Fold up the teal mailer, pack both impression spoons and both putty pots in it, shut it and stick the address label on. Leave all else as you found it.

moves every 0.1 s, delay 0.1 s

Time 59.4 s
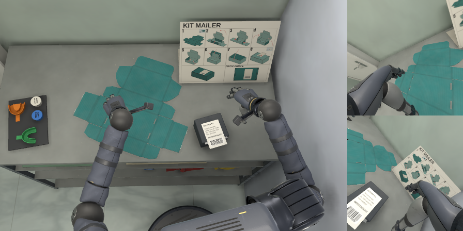C569 R565777366500600500457500590096t515488623i521606624m504606625r487607622l472604602e611755278 L454778360500600500543500410096t515512623i521394624m504394625r487393622l472396602e439746263

hold
B500500502
B500500509
B500500518
B500500527
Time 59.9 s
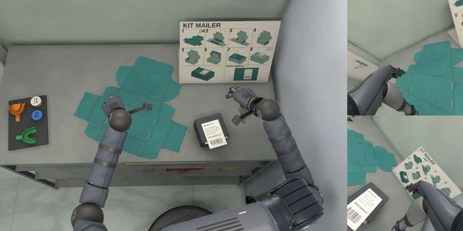C569 R563777367500600500456500590096t515488623i521606624m504606625r487607622l472604602e611755279 L452778359500600500544500410096t515512623i521394624m504394625r487393622l472396602e439746262

R498500500 L498500499 B500500536
B500500544
B500500551
L499500499 B500500557
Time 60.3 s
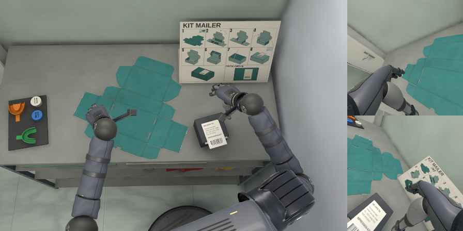C569 R546777370500600500446500584096t515488623i521606624m504606625r487607622l472604602e605755287 L437778349500600500554500416096t515512623i521394624m504394625r487393622l472396602e435746252

R499499499 B500500564
B500500569
B500500573
R499500500 B500500577
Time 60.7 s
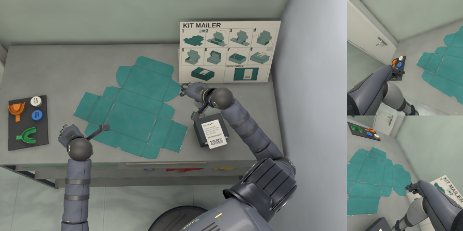C569 R518777371500600500430500572096t515488623i521606624m504606625r487607622l472604602e592755301 L414778329500600500570500428096t515512623i521394624m504394625r487393622l472396602e432746234

L500500499 B500500580
B500500582
B500500583
B500500583
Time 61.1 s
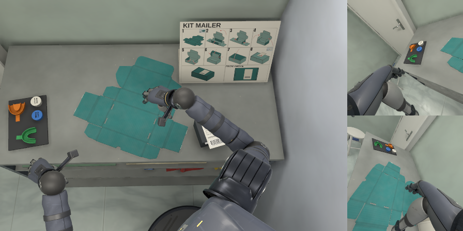C569 R483777364500600500415500553096t515488623i521606624m504606625r487607622l472604602e572755314 L393778299500600500585500447096t515512623i521394624m504394625r487393622l472396602e433746211

B500500581
B500500579
B500500576
B500500572
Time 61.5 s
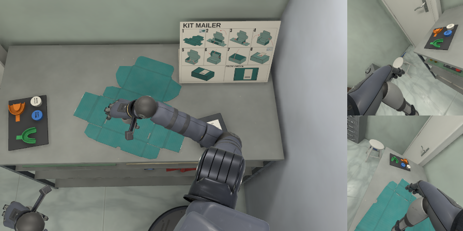C569 R455777351500600500406500534096t515488623i521606624m504606625r487607622l472604602e550755322 L381778268500600500594500466096t515512623i521394624m504394625r487393622l472396602e439746189

B500500567
B500500562
R501500500 B500500555
L500500501 B500500548
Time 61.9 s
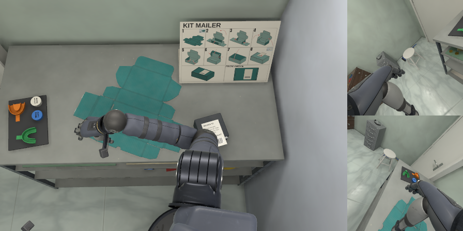C569 R428777332500600500401500512096t515488623i521606624m504606625r487607622l472604602e530755325 L375778234500600500599500488096t515512623i521394624m504394625r487393622l472396602e449746171

R501500501 B500500540
B500500532
R501500501 B500500523
L500499501 B500500514
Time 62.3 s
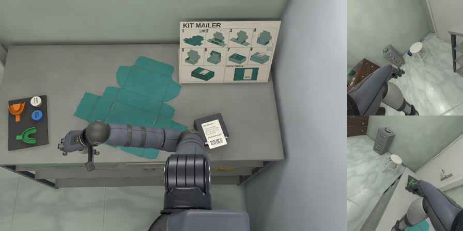C569 R417777320500600500400500500096t515488623i521606624m504606625r487607622l472604602e517755324 L375778217500600500600500500096t515512623i521394624m504394625r487393622l472396602e456746162

R501500501 L500499502
B505500497
L501500501 B515500489
B526500481
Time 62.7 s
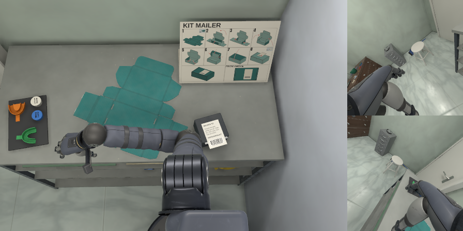C569 R416777319500600500400500499096t515488623i521606624m504606625r487607622l472604602e515755324 L374777216500600500600500501096t515512623i521394624m504394625r487393622l472396602e457746161

B536499473
R496502501 B545499466
L497502502 B552498462
B558498458
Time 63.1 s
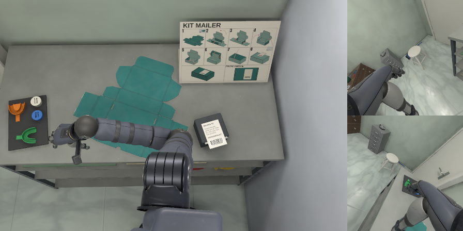C569 R407777328500600500400500508096t515488623i521606624m504606625r487607622l472604602e508755325 L357778229500600500600500492096t515512623i521394624m504394625r487393622l472396602e438746166

B563497455
B566497453
B568497452
B567497453
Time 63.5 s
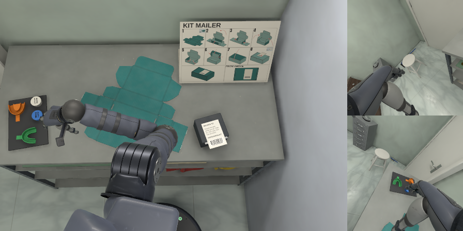C569 R395777346500600500402500522096t515488623i521606624m504606625r487607622l472604602e495754328 L332778255500600500598500478096t515512623i521394624m504394625r487393622l472396602e404746181

R500500501 B565497453
B561497456
B555498461
B548498467
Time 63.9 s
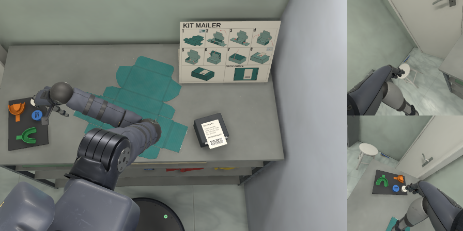C569 R385777365500600500406500535096t515488623i521606624m504606625r487607622l472604602e481754333 L309778284500600500594500465096t515512623i521394624m504394625r487393622l472396602e370746201

B539499472
B530499479
R502499498 L502498498 B520499487
R502499498 L502498497 B509500494
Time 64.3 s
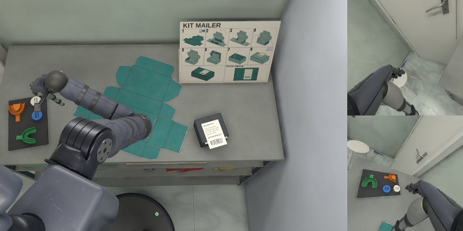C569 R381778376500600500409500542096t515488623i521606624m504606625r487607622l472604602e473754338 L299778300500600500591500458096t515512623i521394624m504394625r487393622l472396602e351746215

hold
hold
hold
R499500500
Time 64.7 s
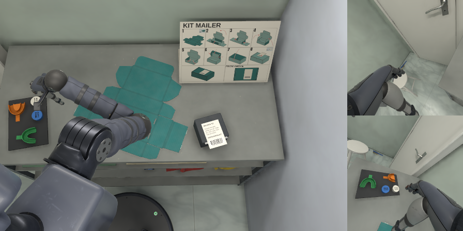C569 R381777377500600500409500543096t515488623i521606624m504606625r487607622l472604602e472755338 L299778301500600500591500458096t515512623i521394624m504394625r487393622l472396602e349746216

hold
hold
hold
hold
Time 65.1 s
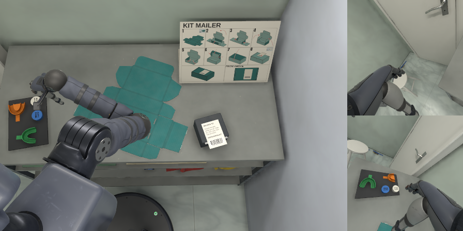C569 R380777377500600500410500543096t515488623i521606624m504606625r487607622l472604602e472755338 L298778302500600500590500457096t515512623i521394624m504394625r487393622l472396602e349746217

B500500499
B500500495
B500500487
B500500479
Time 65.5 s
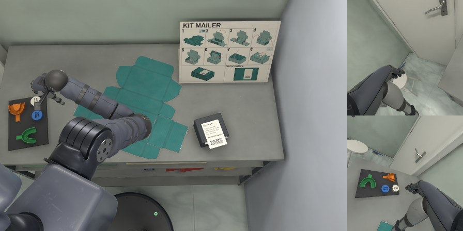C569 R381777377500600500410500544096t515488623i521606624m504606625r487607622l472604602e472755338 L299778303500600500590500457096t515512623i521394624m504394625r487393622l472396602e349746217

B500500472
R502500501 B500500465
L501500501 B500500457
R501500500 B500500451
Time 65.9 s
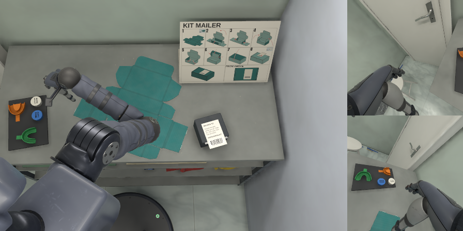C569 R394777382500600500414500552096t515488623i521606624m504606625r487607622l472604602e480754335 L305778315500600500586500449096t515512623i521394624m504394625r487393622l472396602e347746224

B500500445
B500500440
R501500500 L501499500 B500500434
B500500430
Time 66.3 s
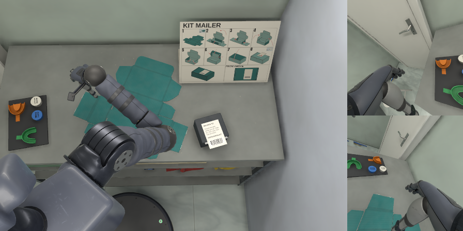C569 R418777388500600500424500565096t515488623i521606624m504606625r487607622l472604602e494754328 L319778338500600500576500435096t515512623i521394624m504394625r487393622l472396602e345746240

B500500426
L501500500 B500500423
B500500420
B500500418
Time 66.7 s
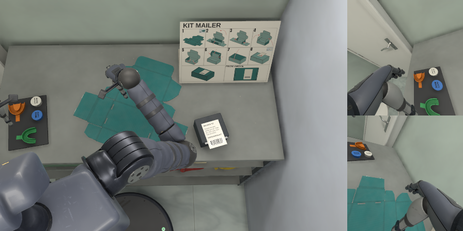C569 R451777390500600500441500581096t515488623i521606624m504606625r487607622l472604602e511754314 L343778363500600500559500419096t515512623i521394624m504394625r487393622l472396602e346746261

L500500500 B500500416
R501499499 B500500415
B500500415
B500500417
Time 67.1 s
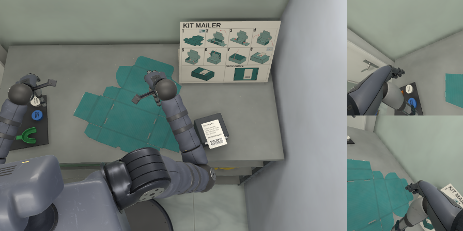C569 R487777382500600500463500593096t515488623i521606624m504606625r487607622l472604602e526754294 L376778384500600500537500407096t515512623i521394624m504394625r487393622l472396602e353746285

B500500418
B500500420
B500500423
B499500427
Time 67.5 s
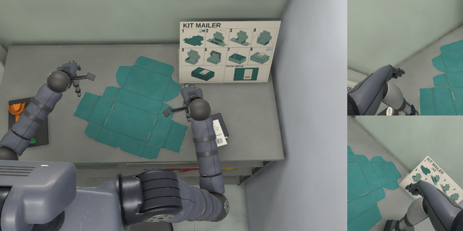C569 R519777367500600500487500599096t515488623i521606624m504606625r487607622l472604602e536754272 L411778396500600500513500401096t515512623i521394624m504394625r487393622l472396602e366746305

R499500500 B499500431
B500500435
B500500440
L499500500 B500500446
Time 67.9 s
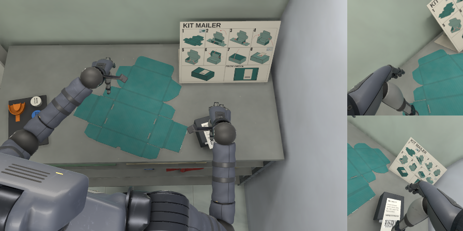C569 R542777348500600500507500600096t515488623i521606624m504606625r487607622l472604602e539754251 L443778398500600500493500400096t515512623i521394624m504394625r487393622l472396602e380746319

B500500453
B500500460
R499500501 B500500466
L498500500 B500500473
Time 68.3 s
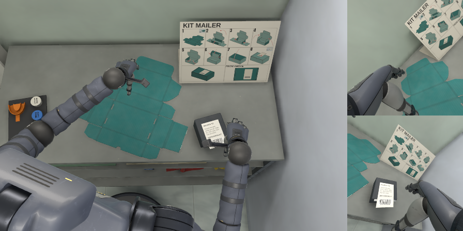C569 R554777335500600500520500598096t515488623i521606624m504606625r487607622l472604602e539754237 L462778397500600500481500402096t515512623i521394624m504394625r487393622l472396602e391746327

B500500481
B500500489
R499499501
hold
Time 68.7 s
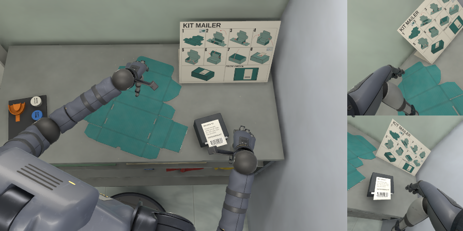C569 R560777328500600500526500597096t515488623i521606624m504606625r487607622l472604602e538754231 L471778395500600500474500403096t515512623i521394624m504394625r487393622l472396602e396746330

R499500500 L499500500
hold
hold
hold
Lm500502500
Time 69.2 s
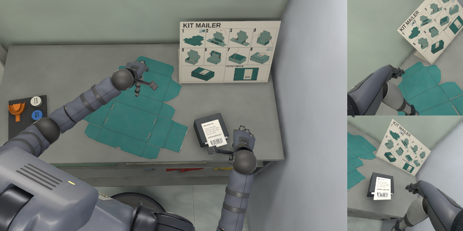C569 R559777328500600500526500597096t515488623i521606624m504606625r487607622l472604602e538755231 L471778395500600500474500403096t515512623i521394624m504394625r487393622l472396602e396746330

Li498500500m500519499r500511501l500502501
Li496500500m500544485r500542494l502524507
Li495500500m501554462r502563467l506554496
Lm502539457r503549448l507560467
Li498500500m501516471l505536455
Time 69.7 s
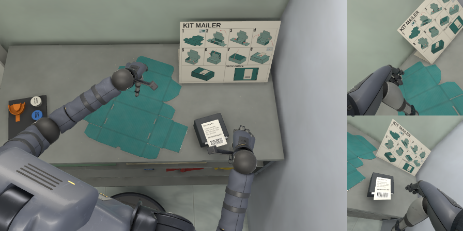C569 R559777328500600500526500597096t515488623i521606624m504606625r487607622l472604602e538755231 L470778395500600500474500403079t515512623i517394624m505441607r488440612l475426609e396746330

Lm501503489l501509467
Lm501501494r500500496l500499486
Lm500500495r500500498l500499496
Rm500498500 Lr500499496l500499497
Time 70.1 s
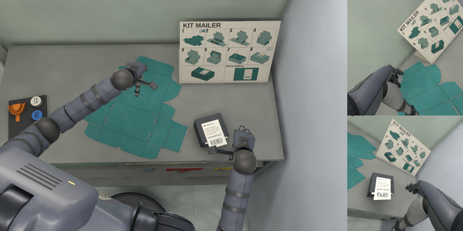C569 R559777328500600500526500597096t515488623i521606624m504606625r487607622l472604602e538755231 L470778395500600500474500403072t515512623i515395624m506456578r490461570l479462563e396746330

Ri498500500m500481499r500489501l500498501 Lm500500499
Ri496500500m500456485r500458494l502476507
Ri495500500m502446462r502437467l506446496
Rm502461457r503452448l507440467
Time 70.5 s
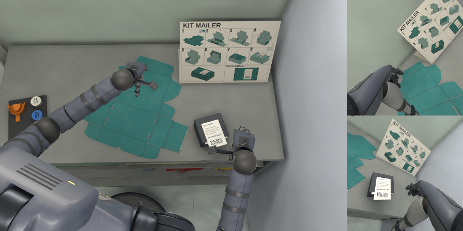C569 R559777328500600500526500597091t515488623i519605624m504582622r487588622l472596606e538755231 L470778395500600500474500403072t515512623i515394624m506457574r490460567l478461560e396746330

Ri498500500m502484471l505464455
Rl501491467
Rm500499494l500501486
Rt500501500i500499500m500500495r500500495l500501495 Lt500499500i500501500
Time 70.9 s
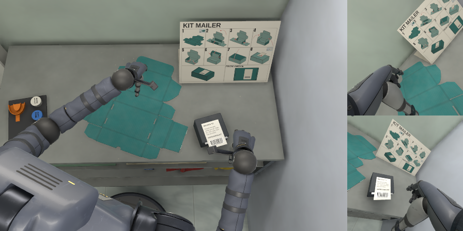C569 R559777328500600500526500597072t515488623i515605624m506543579r490540571l479538565e538755231 L471778395500600500474500403072t515512623i515394624m506457574r490460566l478461560e396746330

R494500506501496500500t500509501i500491501l500501497 L495500502500504499500t500491502i500509502
R484499515502490501500t500514501i500488501 L487499504501511499500t500487501i500512501
R477498521502487501500t500514499i500485495 L481499505501515498500t500486499i500515496
R475498523502486500500t500512493i500486488 L479499506501517498500t500489494i500512491
